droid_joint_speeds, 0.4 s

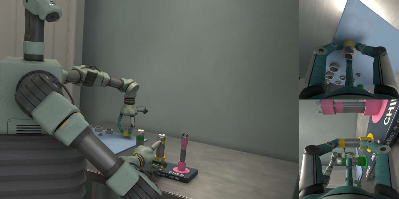R joints 49 26 -91 113 -31 -50 -43, 498 97 100, 70 71 0, -36 35 -87, 62, tips 0 -39 146, 34 19 147, -34 19 147. L joints 89 58 -110 43 -101 90 -121, 516 618 47, 0 0 -100, 22 -98 0, 35, tips 0 26 146, 22 -13 146, -23 -12 146. Torso joints 435. Base. Camera 33 -1167 520, 31 94 -16, 95 -30 8

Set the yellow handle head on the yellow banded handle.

[0.08, -0.20, 0.04, -0.30, 0.01, 0.13, 0.02, 0.56, 0.000, 0.000, 0.000, 0.000, 0.000, 0.000, 0.000, 0.000, 0.000, 0.22, 0.12, 0.00, 0.62, -0.22, 0.10, 1.16, 0.85, 0.000, 0.007, 0.002, 0.010, -0.006, 0.004, -0.009, -0.006, 0.002, 0.000, 0.000, 0.000, 0.000]
